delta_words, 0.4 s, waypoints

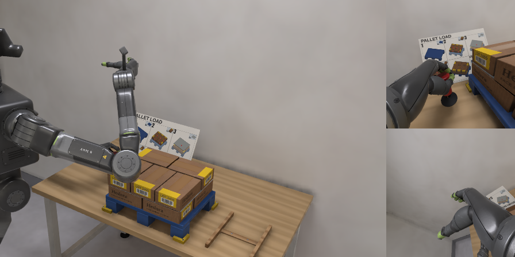R -276 441 1567, -69 3 72, 72 2 69, 96, tips 15 -12 123, 21 106 124, 4 106 125, -13 107 122, -28 104 102. L -319 974 1734, 64 76 8, -37 41 -83, 0, tips 20 -58 115, 23 -65 123, 6 -71 124, -9 -30 83, -18 -32 68. Base. Camera 1832, 2 41 91, 100 -5 0

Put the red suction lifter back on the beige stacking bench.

R right 0 tipaway 0t500500500 L left 15 down 58 away 22 tipaway 1 tipright 1t495480484i498517494m500517493r499495508l499500500 B500500500
